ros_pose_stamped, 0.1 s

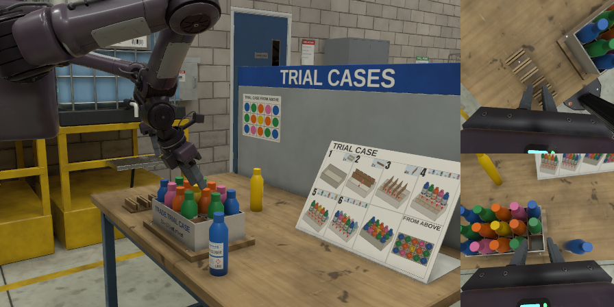R 456 -78 1016, 50 7 -86, 14 -99 0, 38. L 487 357 1018, 17 -12 -98, -57 -82 0, 18. Base. Camera 73 -1027 1290, 44 88 -19, 89 -45 1
right_pose: {position: {x: 0.4557, y: -0.0784, z: 1.0160}, orientation: {x: -0.963, y: -0.068, z: -0.260, w: 0.017}}
right_gripper: {position: 0.0384}
left_pose: {position: {x: 0.4870, y: 0.3572, z: 1.0175}, orientation: {x: 0.950, y: -0.295, z: 0.100, w: 0.031}}
left_gripper: {position: 0.0180}
base: {forward: 0.0000, left: 0.0000, turn_left: 0.000}

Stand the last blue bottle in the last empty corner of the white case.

right_pose: {position: {x: 0.4570, y: -0.1322, z: 1.0189}, orientation: {x: -0.976, y: -0.069, z: -0.204, w: 0.015}}
left_pose: {position: {x: 0.4872, y: 0.3565, z: 1.0177}, orientation: {x: 0.950, y: -0.295, z: 0.100, w: 0.031}}
base: {forward: -0.0002, left: -0.0001, turn_left: 0.000}
